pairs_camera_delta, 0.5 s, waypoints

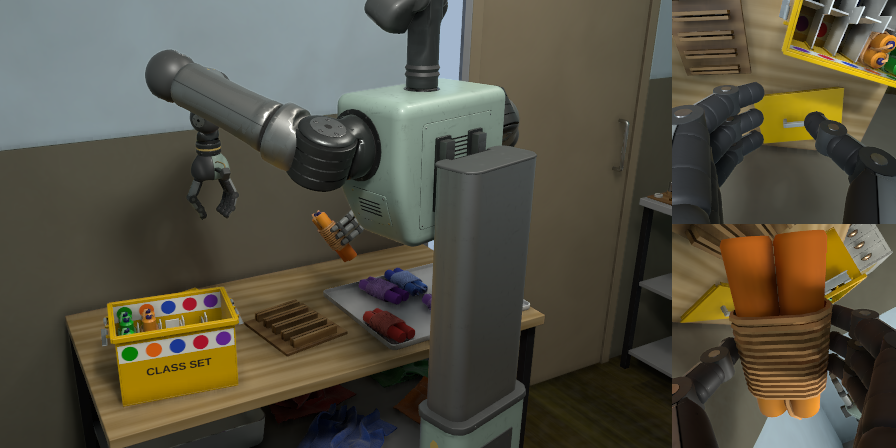R 0 33 2008, -73 62 -29, 29 -11 -95, 68, tips 0 -44 145, 23 41 147, 0 41 147, -23 41 147. L -304 -34 1770, 1 93 36, -86 19 -47, 34, tips 0 26 145, 23 -25 147, 0 -25 147, -23 -24 147. Base. Camera 963, -1 -94 -35

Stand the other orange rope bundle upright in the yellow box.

R: position x=-136 y=-11 z=-85 rotation rx=+5.4 ry=-15.7 rz=+24.7 grip=-15 thumb thumb_x=+0 thumb_y=+32 thumb_z=-7 index index_x=+0 index_y=-19 index_z=-2 middle middle_x=+0 middle_y=-18 middle_z=-2 ring ring_x=+0 ring_y=-18 ring_z=-2 | L: position x=+99 y=-56 z=+59 rotation rx=-0.5 ry=-4.5 rz=-1.9 grip=-1 thumb thumb_x=+0 thumb_y=+0 thumb_z=+0 index index_x=+0 index_y=+0 index_z=+0 middle middle_x=+0 middle_y=+0 middle_z=+0 ring ring_x=+0 ring_y=+0 ring_z=+0 | base forward=+0 left=+0 turn_left=+0.0
